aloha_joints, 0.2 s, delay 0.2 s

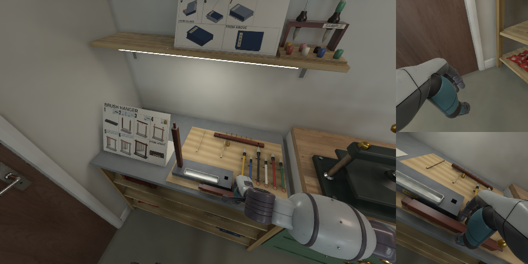R joints 30 58 -64 136 4 -82 94, 422 -187 843, 3 11 -99, 95 -31 0, 33, tips 22 31 153, 30 85 154, 5 84 154. L joints -6 24 -43 67 -42 -61 155, 215 324 365, 25 1 -97, -25 -97 -7, 40, tips 21 -27 153, 30 -88 154, 6 -88 155. Torso joints 554. Base. Camera 130 -3 1537, 72 -2 -70, -3 -100 0
[-0.104, 0.411, -0.749, 1.176, -0.734, -1.068, 2.707, 0.34, 0.021, -0.027, 0.153, 0.030, -0.088, 0.154, 0.006, -0.088, 0.155, 0.525, 1.010, -1.116, 2.367, 0.068, -1.434, 1.639, 0.28, 0.022, 0.031, 0.153, 0.030, 0.085, 0.154, 0.005, 0.084, 0.154, 0.554, 0.000, 0.000, 0.000]

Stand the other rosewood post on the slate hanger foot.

[-0.103, 0.412, -0.748, 1.179, -0.734, -1.069, 2.706, 0.34, 0.022, -0.027, 0.153, 0.030, -0.088, 0.155, 0.006, -0.088, 0.154, 0.526, 1.008, -1.136, 2.347, 0.048, -1.414, 1.653, 0.28, 0.022, 0.031, 0.153, 0.030, 0.085, 0.154, 0.005, 0.084, 0.154, 0.553, 0.000, 0.000, 0.000]
